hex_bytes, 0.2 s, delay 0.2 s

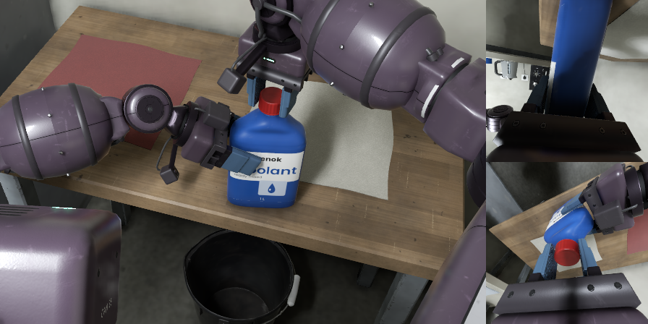R 71 535 621, 1 100 0, -89 1 45, 38. L 45 643 623, 91 42 -3, 3 1 100, 57. Camera 1519, 4 73 68, 100 -5 0

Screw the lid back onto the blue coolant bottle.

7FB7F880A801807CF3AE1800800800800800800760
